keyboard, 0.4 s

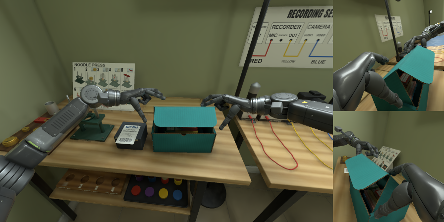R 180 316 436, -69 72 2, -55 -54 64, 96, tips 15 -12 123, 23 98 127, 6 106 125, -10 40 66, -21 39 60. L -56 298 459, 69 73 -3, -60 54 -59, 96, tips 15 12 123, 24 -106 124, 6 -106 125, -10 -40 66, -22 -40 59. Base. Head 6 29. Camera 491, -1 56 83, 100 1 0

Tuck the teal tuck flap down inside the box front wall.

R> index 0 4 -1 L> d30 r65 s19 i10 q9 l1
